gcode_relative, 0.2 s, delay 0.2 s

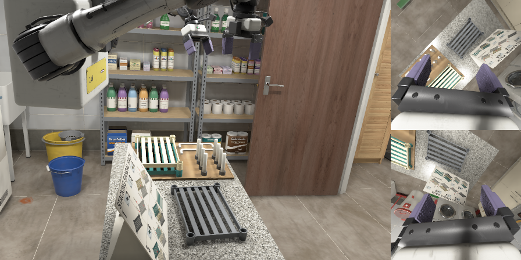R 511 76 1436, 1 2 -100, 69 -72 -1, 94. L 395 410 1393, 37 -41 -83, -70 -71 4, 94. Base. Camera 364 -1010 1567, 2 94 -34, 100 0 7

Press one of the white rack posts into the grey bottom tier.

T2 G91 G1 X22.8 Y-3.5 Z-20.2 A-6.6 B-7.7 C4.3 S94.0
